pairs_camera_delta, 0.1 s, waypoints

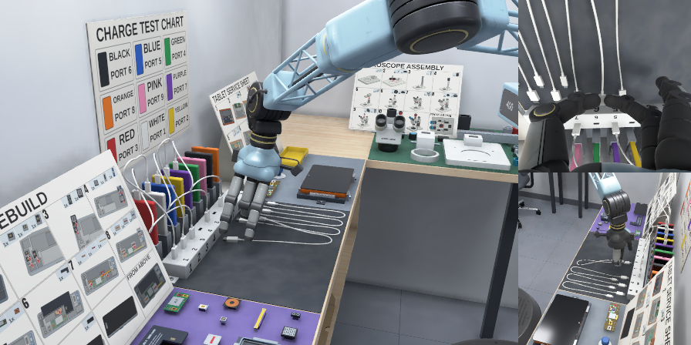R -22 100 1192, -16 93 33, -29 28 -92, 4, tips 0 -19 158, 30 95 176, 0 9 161, -30 95 176. Base. Camera 574, 1 -93 -36

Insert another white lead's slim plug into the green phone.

position x=-33 y=+5 z=-27 rotation rx=-0.2 ry=-2.8 rz=+9.3 grip=-4 thumb thumb_x=+0 thumb_y=+5 thumb_z=-3 index index_x=+0 index_y=+0 index_z=+0 middle middle_x=+0 middle_y=-8 middle_z=-5 ring ring_x=+0 ring_y=+0 ring_z=+0 | base forward=+0 left=+0 turn_left=+0.0
